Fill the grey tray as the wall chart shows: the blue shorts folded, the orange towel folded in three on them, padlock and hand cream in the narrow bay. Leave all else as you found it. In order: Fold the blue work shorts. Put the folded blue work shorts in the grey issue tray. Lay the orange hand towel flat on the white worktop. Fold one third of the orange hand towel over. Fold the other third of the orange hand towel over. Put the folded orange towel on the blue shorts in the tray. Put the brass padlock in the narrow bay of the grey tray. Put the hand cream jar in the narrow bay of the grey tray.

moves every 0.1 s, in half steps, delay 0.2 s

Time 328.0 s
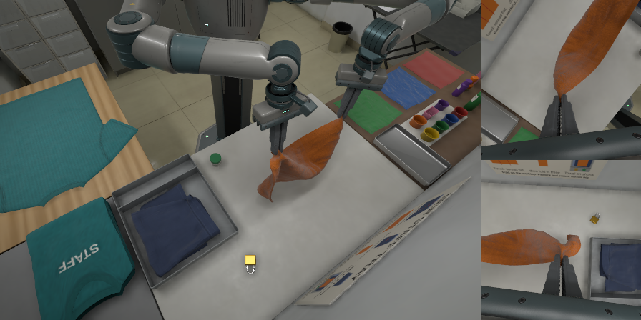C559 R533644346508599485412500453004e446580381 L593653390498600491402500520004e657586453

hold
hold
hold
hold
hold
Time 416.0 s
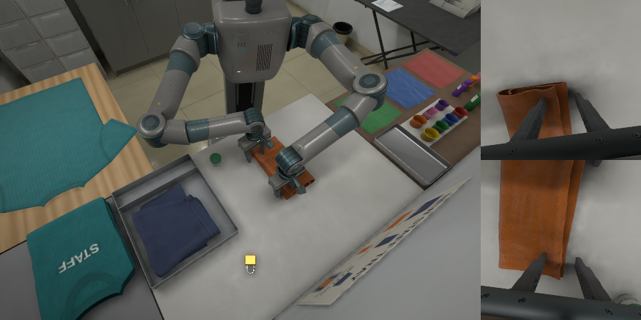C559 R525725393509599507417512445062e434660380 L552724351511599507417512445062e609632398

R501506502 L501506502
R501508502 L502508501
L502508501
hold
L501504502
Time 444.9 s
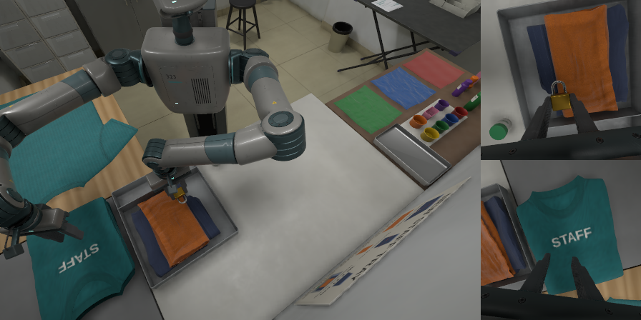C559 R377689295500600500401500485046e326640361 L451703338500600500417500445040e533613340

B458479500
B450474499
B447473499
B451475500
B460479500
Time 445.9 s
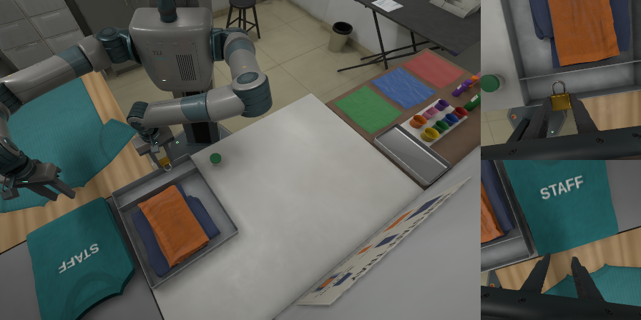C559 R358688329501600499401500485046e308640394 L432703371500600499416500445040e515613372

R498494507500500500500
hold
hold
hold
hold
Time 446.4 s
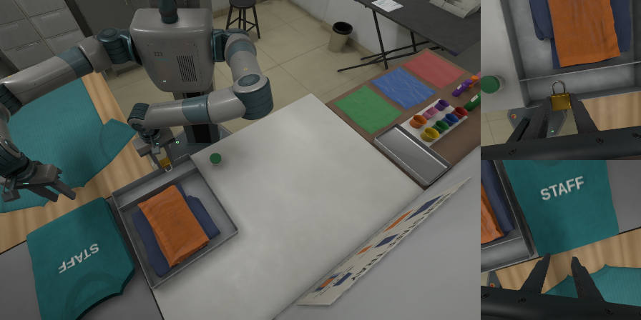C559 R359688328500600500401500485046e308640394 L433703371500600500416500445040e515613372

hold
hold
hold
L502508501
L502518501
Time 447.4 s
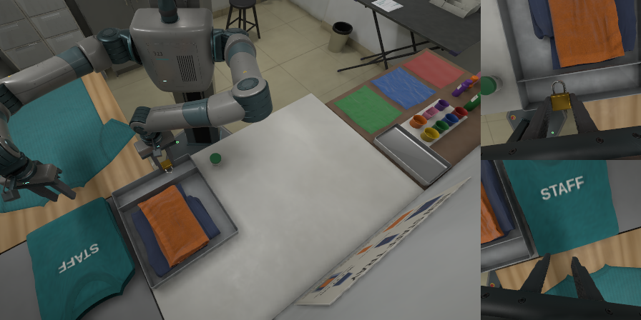C559 R359688328500600500401500485046e308640394 L433708370500600500416500445040e515616371

L502560501
L502550501
L502536501
L501522504
Le496504499
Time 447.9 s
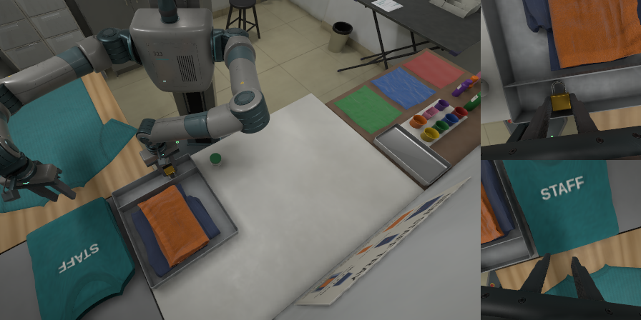C559 R359689328500600500401500485046e308640394 L433721370500600500416500445040e513625369

hold
hold
hold
hold
L502500501
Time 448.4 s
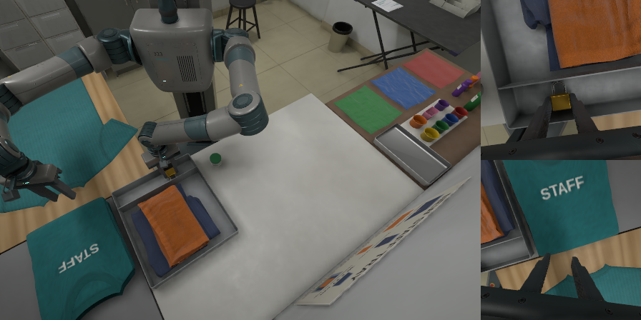C559 R359689328500600500401500485046e308640394 L433724371500600500416500445040e513627369

L502502501
L502504501
L502504501
L502504501
L501504502
L501504502
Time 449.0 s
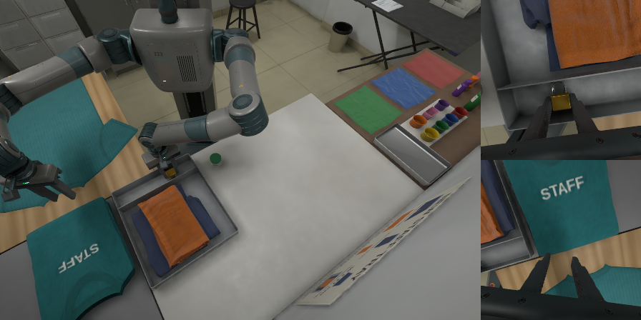C559 R359688328500600500401500485046e308640394 L433725370500600500416500445040e513627369

L501504502
hold
L502498501
hold
hold
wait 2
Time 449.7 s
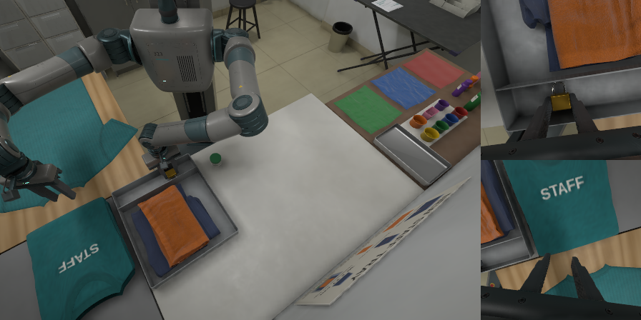C559 R359689328500600500401500485046e308640394 L433726370500600500417500445040e513628369

hold
L501498504500500500517
hold
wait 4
L502498501
hold
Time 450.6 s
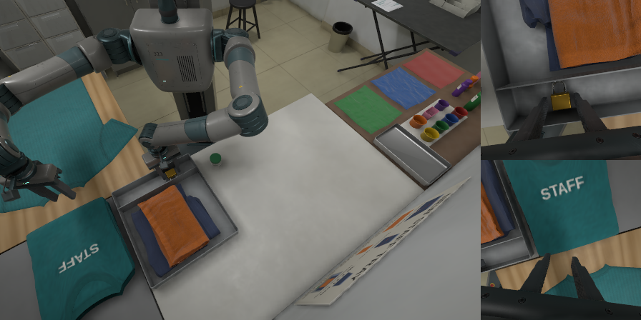C559 R359688328500600500401500485046e308640394 L433726371500600500417500445057e513628369

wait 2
L501484502500500500518
L501466502
L501442502
L505424503500498500500
L521416507
L541416514
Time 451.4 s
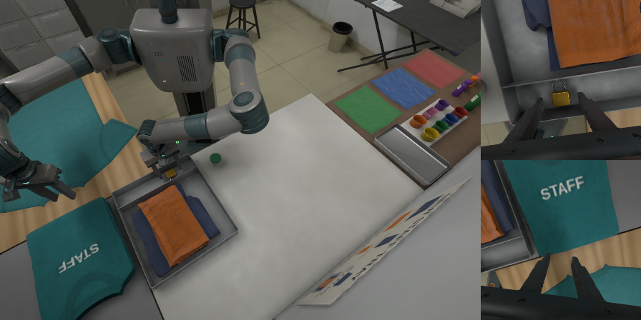C559 R359689328500600500401500485046e308640394 L433720371500600500416500445075e513625369

L566432523
L586450533e584462527
L600472539e593474530
L604486540
L607496541
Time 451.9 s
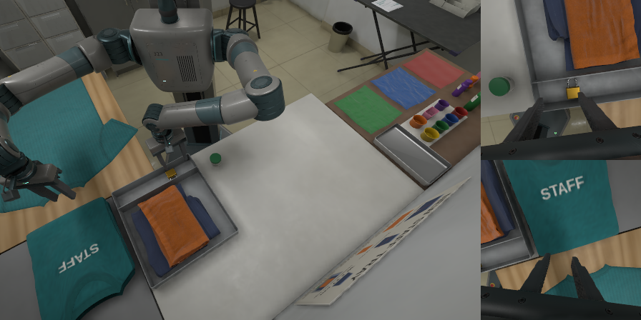C559 R359688328500600500401500485046e308640394 L444706374500600500417500444075e524615373

L607498541
L609498541
L606500539e601504549
L597508536e592508547
L583518531e578514541
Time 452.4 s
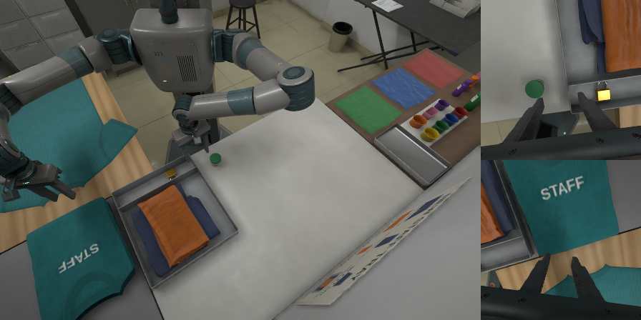C559 R359688328500600500401500485046e308640394 L466705382500600500417499444075e545614381

L563528524
L542530518
L524524510
hold
hold
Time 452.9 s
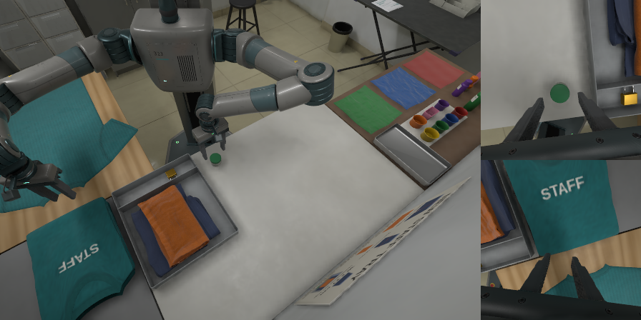C559 R359688328500600500401500485046e308640394 L480710387500600500417500444075e561617389

hold
hold
L501506502
L501512502
L501524502
L500532500
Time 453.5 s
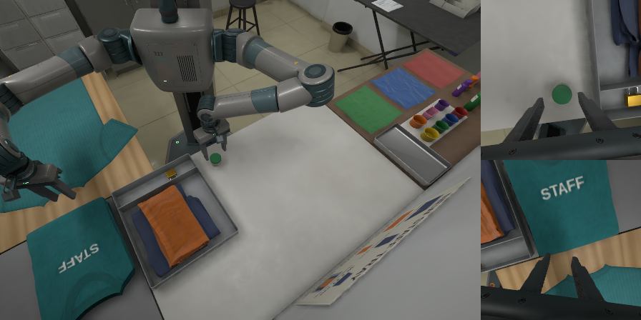C559 R359688328500600500401500485046e308640394 L481711387500600500417500444075e562618389

L500540500
L500546500
L501546502
L501542502e493528489
L501534502
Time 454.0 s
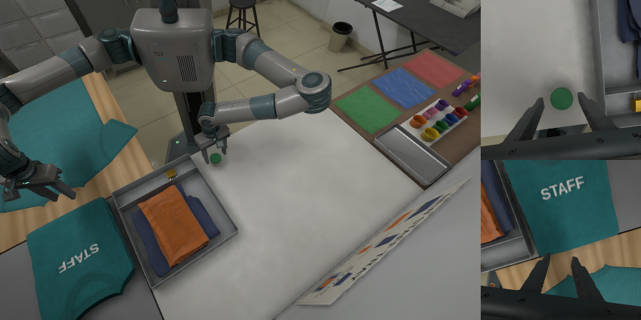C559 R359688328500600500401500485046e308640394 L481719387500600500417500444075e561623387

L501526502
hold
L501506502
hold
hold
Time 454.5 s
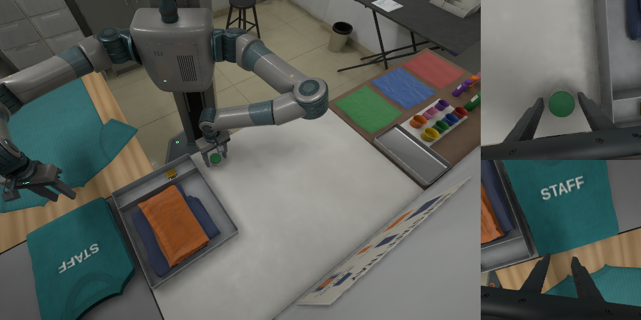C559 R359688328500600500401500485046e308640394 L481725387500600500417500444075e560628386

L501498502500500500496
hold
L501498502500500500496
hold
L501500502500500500496
hold
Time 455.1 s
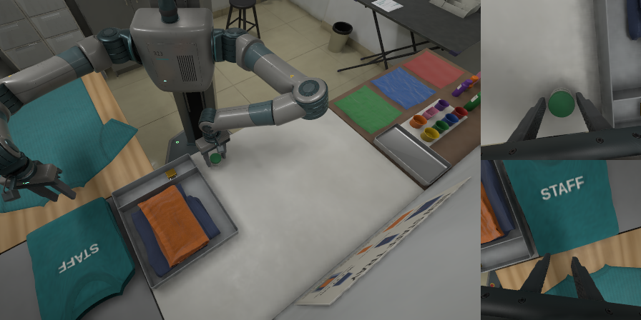C559 R359688328500600500401500485046e308640394 L480725387500600500417500444067e560628385

L501500502500500500496
hold
L501498502500500500496
hold
L501498502500500500496
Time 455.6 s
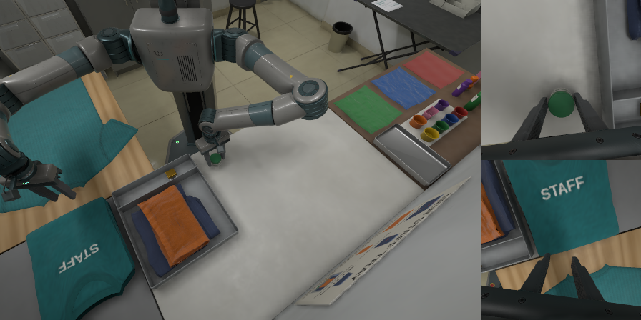C559 R359688328500600500401500485046e308640394 L480725387500600500417500444059e560628385

hold
L502498501500500500496
hold
hold
hold
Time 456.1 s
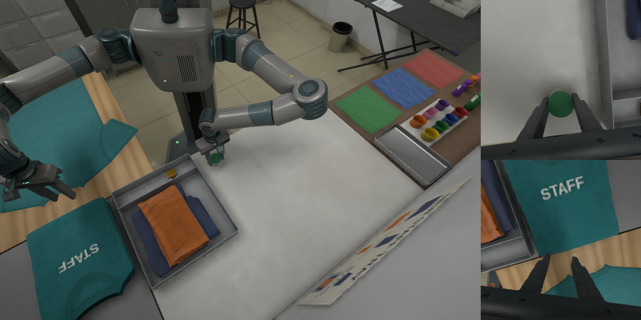C559 R359688328500600500401500485046e308640394 L480725387500600500417500444049e560628385

L501498502498500501496
hold
hold
hold
hold
hold
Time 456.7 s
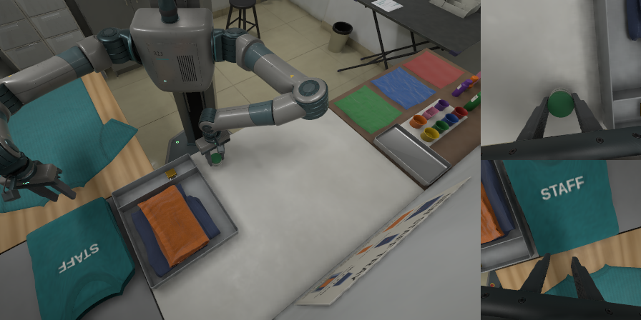C559 R359688328500600500401500485046e308640394 L481725387500600500417500444049e560628386

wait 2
L501486502
L501470502
L498448501500502500500
L491434498
L475424490e479446499
L458424482e460444490
L439434473e438452478
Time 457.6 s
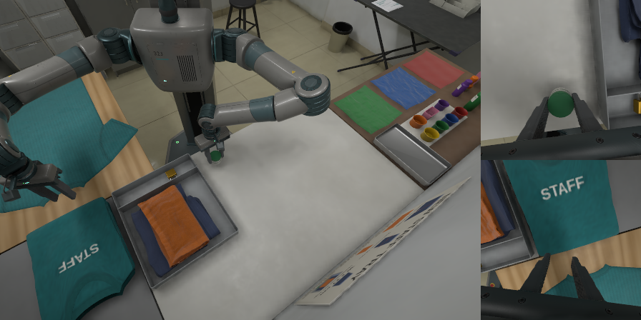C559 R359688328500600500401500485046e308640394 L480719387500600500417500445049e560624387

L425450467e425466469
L415468463e419482462
L412484460e412496460
L410494458e410504460
L410498458e409508463
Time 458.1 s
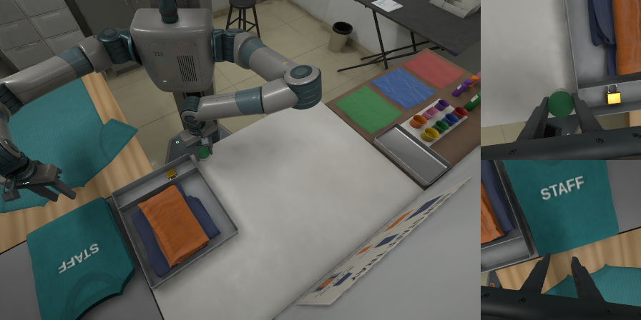C559 R359688328500600500401500485046e308640394 L468706381501600500416501445049e549614382

L409500456e412508466
L411498456e413510470
L411498456e414510474
L411498456e411512477
L411500456
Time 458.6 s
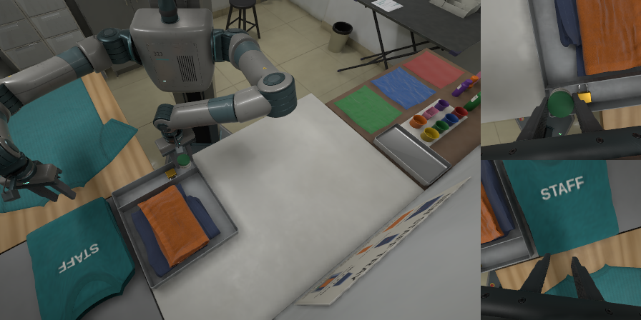C559 R359688328500600500401500485046e308640394 L449706372501600501416501445049e530615375

L411498456
L413498455
L413498455
L413502455
L414506457
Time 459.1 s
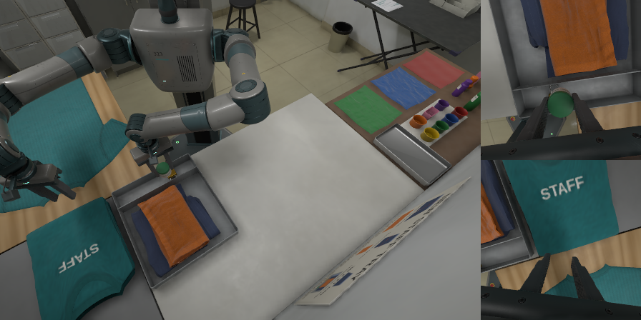C559 R359689328500600500401500485046e308640394 L430706362501600501416501445049e512617371

L421514460
L430522463
L446526471
L461524479
L478514489
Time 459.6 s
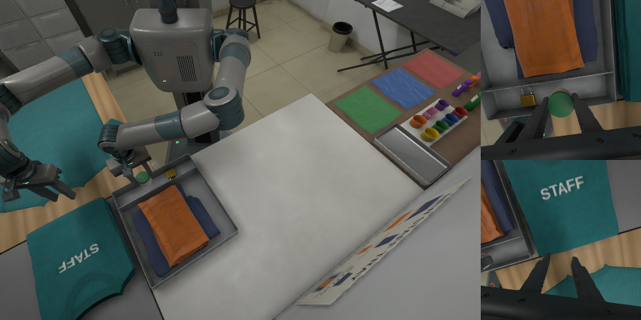C559 R359689328500600500401500485046e308640394 L413708353501600501416501445049e494622369

L491506496
hold
hold
hold
hold
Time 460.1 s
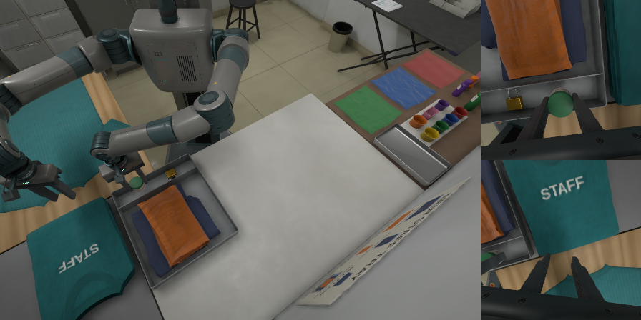C559 R359688328500600500401500485046e308640393 L407712350500600500416500445049e489626369

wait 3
L504504501
L504512501e496508499
L502526501e491516498
L503534503e493520498
L501540504
L502540501
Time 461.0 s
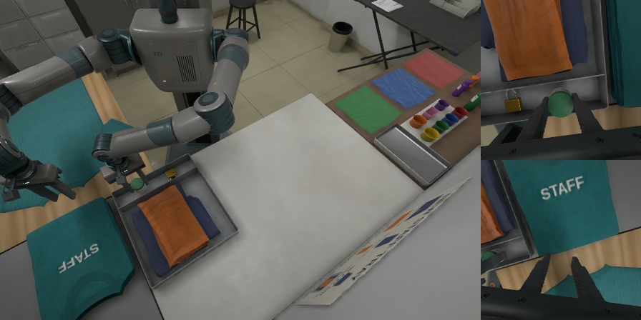C559 R359689328500600500401500485046e308640394 L408714350500600500416500445049e489626369

L502536501
L502528501
hold
hold
hold
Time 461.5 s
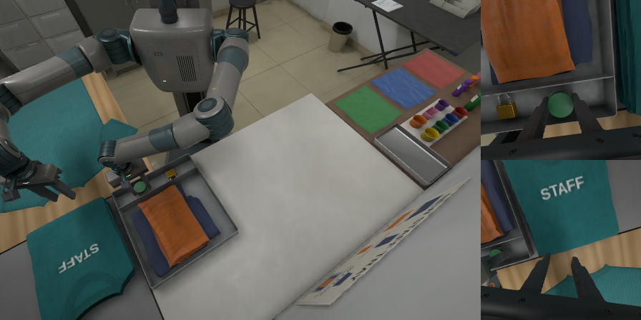C559 R359689328500600500401500485046e308640394 L408722350500600500417500445049e488631369

hold
L502500501
L502502501
L502504501
L501504504
L501504504
L501504504
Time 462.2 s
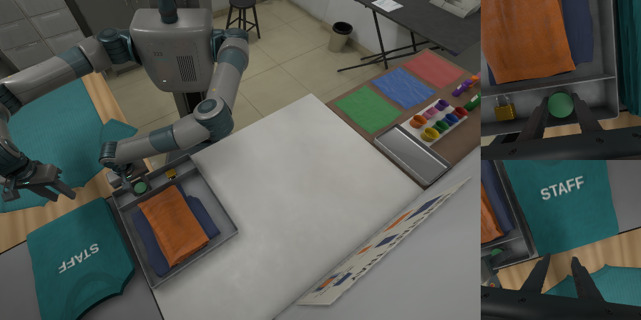C559 R359689328500600500401500485046e308640394 L408723350500600500416500445049e488632369

L502504501
L502498501
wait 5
L502498501500500500519
hold
hold
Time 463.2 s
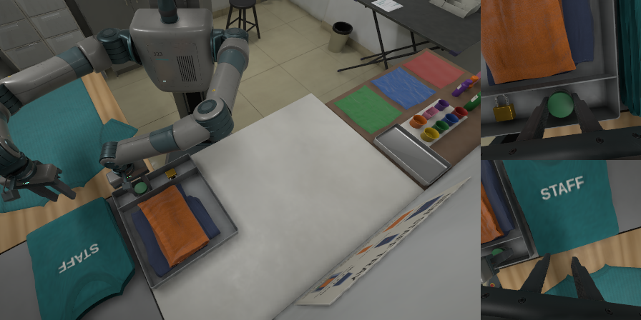C559 R359689328500600500401500485046e308640393 L408724350500600500417500445049e488632368

hold
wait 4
L501482502
L501464502
L501438502
L503420503
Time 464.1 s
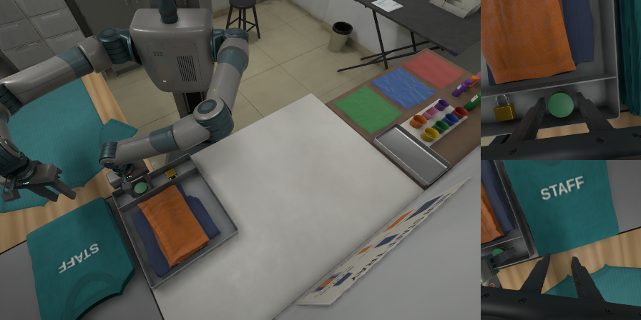C559 R359689328500600500401500485046e308640394 L408723350500600500417500445068e488632368

L509402504
L519394509
L540396516
L559404525
L577416533
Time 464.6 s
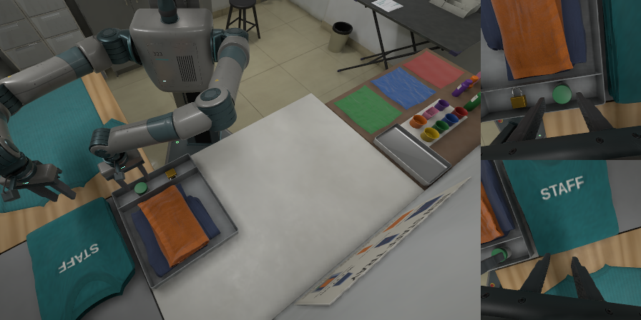C559 R359689328500600500401500485046e308640394 L409706351500600500417500445068e490623370

L587426538e587448514
L596440542500502500500e594454516
L601452545500506500500e598462519
L603460544502508499500e603472522
L606466546502510499500
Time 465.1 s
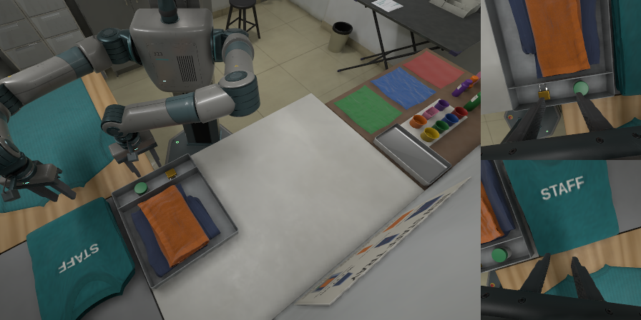C559 R359688328500600500401500485046e308640394 L425690357500600499416499445068e506611372

L608470545502510499500
L608472547502510499500
L611476549501510498500
L611480549501510498500e604494540
L611484549501510498500e603496544
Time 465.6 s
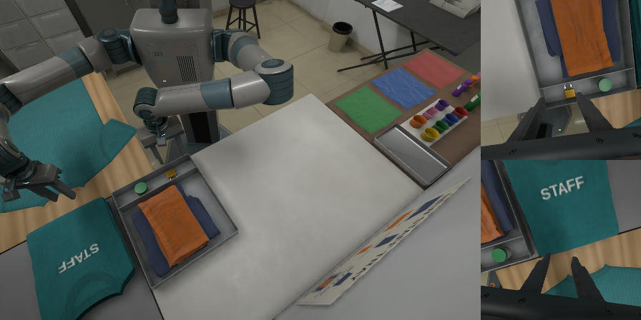C559 R359688328500600500401500485046e308640394 L447683366499600500413499451068e529606378

L608486547500510500500e602500549
L603490544500508500500e599506550
L595492543500508500500e590510548
L578496535502506499500e571512541
L559496527
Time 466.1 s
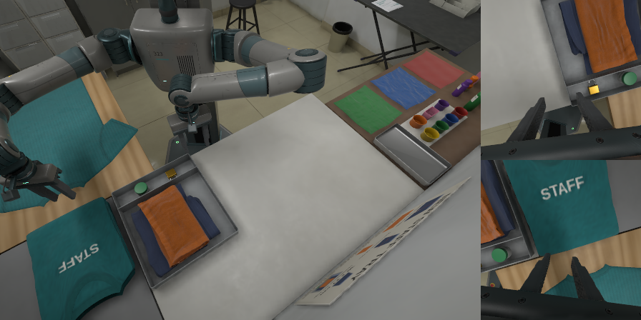C559 R359688328500600500401500485046e308640394 L469681375499600499410499457068e551604387

L535498515
hold
hold
hold
hold
